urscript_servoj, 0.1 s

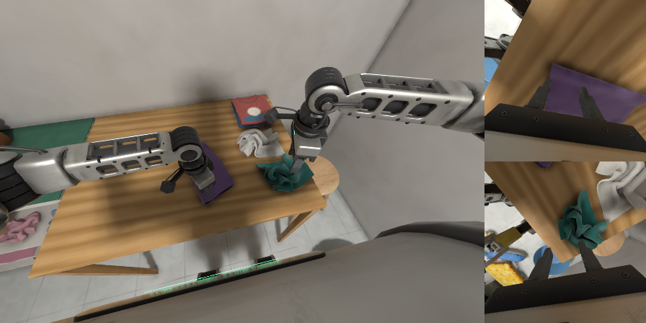R joints 72 60 -81 128 -102 90 -3, 339 -210 170, 0 0 -100, 94 -33 0, 51. L joints 66 26 -93 105 64 -84 19, 369 60 65, 3 2 -100, 89 46 3, 53. Torso joints 438. Base. Head -12 55. Camera 111 -15 540, 56 -12 -82, -21 -98 0
servoj([1.2516, 1.0396, -1.4174, 2.2311, -1.7764, 1.5716, -0.0578]) # right
rq_move(138) # right
servoj([1.1486, 0.4503, -1.6236, 1.8306, 1.1099, -1.4666, 0.3335]) # left
rq_move(132) # left
set_torso([0.438])
set_base([0.000, 0.000, 0.0000])
set_head([-0.2090, 0.9596])

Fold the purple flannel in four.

servoj([1.2516, 1.0368, -1.4186, 2.2293, -1.7773, 1.5726, -0.0569]) # right
servoj([1.1252, 0.3475, -1.6538, 1.7837, 1.0474, -1.4685, 0.3620]) # left
set_base([0.000, 0.000, -0.0003])
